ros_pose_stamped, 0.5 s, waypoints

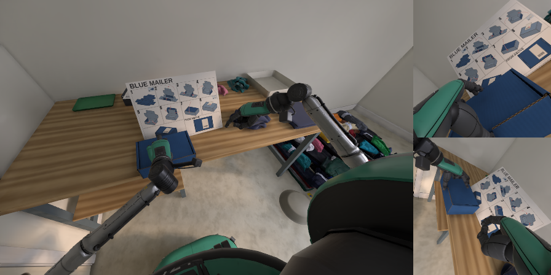R 436 -310 951, 6 6 -100, 70 71 9, 0, tips 33 78 94, 29 109 121, 5 40 64, -10 38 59, -22 38 55. L 489 -2 861, 46 1 -89, -89 -1 -46, 96, tips 15 10 124, 24 -104 125, 6 -103 125, -10 -40 66, -21 -39 59. Base. Head -20 42. Camera 117 -29 1329, 63 -25 -74, -34 -94 3
right_pose: {position: {x: 0.4361, y: -0.3104, z: 0.9507}, orientation: {x: 0.381, y: 0.923, z: 0.039, w: 0.018}}
right_gripper: {position: 0.0000}
right_thumb: {thumb_x: 0.0329, thumb_y: 0.0779, thumb_z: 0.0942}
right_index: {index_x: 0.0292, index_y: 0.1093, index_z: 0.1212}
right_middle: {middle_x: 0.0052, middle_y: 0.0398, middle_z: 0.0641}
right_ring: {ring_x: -0.0095, ring_y: 0.0376, ring_z: 0.0586}
right_little: {little_x: -0.0219, little_y: 0.0375, little_z: 0.0546}
left_pose: {position: {x: 0.4889, y: -0.0020, z: 0.8608}, orientation: {x: -0.692, y: 0.682, z: -0.166, w: 0.171}}
left_gripper: {position: 0.0960}
left_thumb: {thumb_x: 0.0154, thumb_y: 0.0103, thumb_z: 0.1236}
left_index: {index_x: 0.0241, index_y: -0.1037, index_z: 0.1250}
left_middle: {middle_x: 0.0063, middle_y: -0.1034, middle_z: 0.1250}
left_ring: {ring_x: -0.0098, ring_y: -0.0399, ring_z: 0.0663}
left_little: {little_x: -0.0214, little_y: -0.0386, little_z: 0.0592}
base: {forward: 0.0000, left: 0.0000, turn_left: 0.000}
head: {pan: -0.352, tilt: 0.741}

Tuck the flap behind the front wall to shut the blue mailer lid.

right_pose: {position: {x: 0.4371, y: -0.3110, z: 0.9508}, orientation: {x: 0.382, y: 0.923, z: 0.037, w: 0.015}}
right_index: {index_x: 0.0292, index_y: 0.1094, index_z: 0.1211}
right_ring: {ring_x: -0.0095, ring_y: 0.0376, ring_z: 0.0585}
right_little: {little_x: -0.0217, little_y: 0.0375, little_z: 0.0550}
left_pose: {position: {x: 0.4922, y: -0.0018, z: 0.8610}, orientation: {x: -0.692, y: 0.682, z: -0.166, w: 0.171}}
left_thumb: {thumb_x: 0.0144, thumb_y: 0.0103, thumb_z: 0.1236}
left_index: {index_x: 0.0242, index_y: -0.1037, index_z: 0.1250}
left_middle: {middle_x: 0.0062, middle_y: -0.1027, middle_z: 0.1250}
left_ring: {ring_x: -0.0098, ring_y: -0.0399, ring_z: 0.0664}
left_little: {little_x: -0.0212, little_y: -0.0386, little_z: 0.0592}
base: {forward: 0.0001, left: 0.0000, turn_left: 0.000}
